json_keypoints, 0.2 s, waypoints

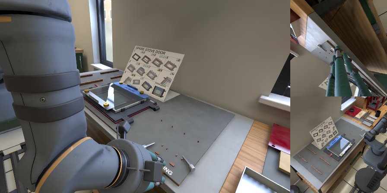R 363 -378 23, 72 -1 -70, -70 0 -72, 32. Base. Camera 123 -526 385, 67 61 -43, 69 -72 7
{"arm": {"points": [276.7, -377.1, 106.6, 380.7, -378.1, 41.4, 344.7, -378.2, 4.4]}, "base": [0.0, 0.0, 0.000]}

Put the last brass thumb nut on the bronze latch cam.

{"arm": {"points": [277.0, -377.0, 106.5, 369.9, -378.1, 30.0, 356.0, -378.1, 15.6]}, "base": [0.0, 0.1, 0.000]}
